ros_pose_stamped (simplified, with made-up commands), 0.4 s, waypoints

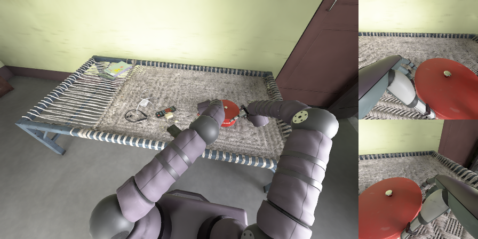R 780 -257 508, 32 47 -82, 85 -53 3, 84, tips 16 -27 136, 15 110 140, 7 35 80, -9 32 70, -22 32 63. L 791 -107 509, 25 -51 -82, -92 -40 -3, 82, tips 15 24 137, 15 -111 141, 6 -35 80, -9 -32 70, -22 -32 62. Camera 49 12 1266, 63 12 -77, 18 -98 0
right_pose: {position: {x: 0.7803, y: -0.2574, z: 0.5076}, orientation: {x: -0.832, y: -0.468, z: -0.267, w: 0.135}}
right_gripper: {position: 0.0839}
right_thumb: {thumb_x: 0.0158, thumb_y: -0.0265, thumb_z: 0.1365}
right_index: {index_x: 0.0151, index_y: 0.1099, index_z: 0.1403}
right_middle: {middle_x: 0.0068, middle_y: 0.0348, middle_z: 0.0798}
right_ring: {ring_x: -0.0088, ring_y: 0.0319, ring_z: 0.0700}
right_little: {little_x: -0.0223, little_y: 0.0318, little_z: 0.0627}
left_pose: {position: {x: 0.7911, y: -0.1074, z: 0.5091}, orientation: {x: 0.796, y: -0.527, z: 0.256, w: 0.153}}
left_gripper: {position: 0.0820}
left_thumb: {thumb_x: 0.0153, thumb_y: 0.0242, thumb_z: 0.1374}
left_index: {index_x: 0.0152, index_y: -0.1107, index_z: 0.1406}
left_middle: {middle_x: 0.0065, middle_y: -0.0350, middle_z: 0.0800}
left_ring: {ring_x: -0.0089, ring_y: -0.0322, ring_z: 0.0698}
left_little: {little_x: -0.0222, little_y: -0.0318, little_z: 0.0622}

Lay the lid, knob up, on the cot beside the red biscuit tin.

right_pose: {position: {x: 0.7799, y: -0.2548, z: 0.5226}, orientation: {x: -0.829, y: -0.472, z: -0.267, w: 0.138}}
right_gripper: {position: 0.0811}
right_thumb: {thumb_x: 0.0152, thumb_y: -0.0254, thumb_z: 0.1366}
right_index: {index_x: 0.0172, index_y: 0.1069, index_z: 0.1413}
right_middle: {middle_x: 0.0068, middle_y: 0.0348, middle_z: 0.0799}
right_ring: {ring_x: -0.0089, ring_y: 0.0323, ring_z: 0.0694}
right_little: {little_x: -0.0222, little_y: 0.0318, little_z: 0.0619}
left_pose: {position: {x: 0.7906, y: -0.1116, z: 0.5245}, orientation: {x: 0.795, y: -0.529, z: 0.256, w: 0.154}}
left_gripper: {position: 0.0670}
left_thumb: {thumb_x: 0.0165, thumb_y: 0.0224, thumb_z: 0.1380}
left_index: {index_x: 0.0172, index_y: -0.1047, index_z: 0.1423}
left_middle: {middle_x: 0.0063, middle_y: -0.0347, middle_z: 0.0799}
left_ring: {ring_x: -0.0089, ring_y: -0.0322, ring_z: 0.0699}
left_little: {little_x: -0.0224, little_y: -0.0321, little_z: 0.0621}
